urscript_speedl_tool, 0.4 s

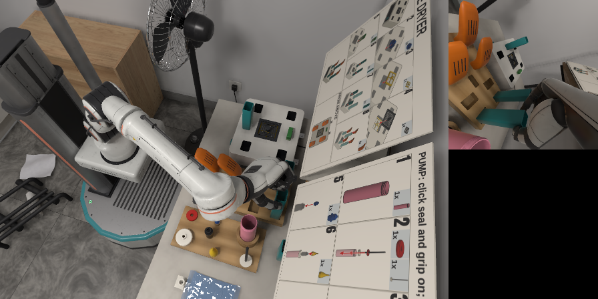R 126 819 316, 56 81 -18, 31 -1 95, 20, tips 22 36 176, 22 93 178, 9 62 100, -14 57 90, -30 56 81. Base. Camera 979, -4 87 50, 100 4 0

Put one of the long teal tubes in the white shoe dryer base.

speedl(in_tool([-0.030, 0.023, -0.092, 0.00, 0.00, 0.00]), a=5)
rq_move(245)
set_thumb([0.000, 0.000, 0.000])
set_index([0.001, -0.003, -0.003])
set_middle([0.000, 0.001, -0.016])
set_ring([0.001, 0.002, -0.016])
set_little([-0.001, 0.003, -0.013])
set_base([0.000, 0.000, 0.000])
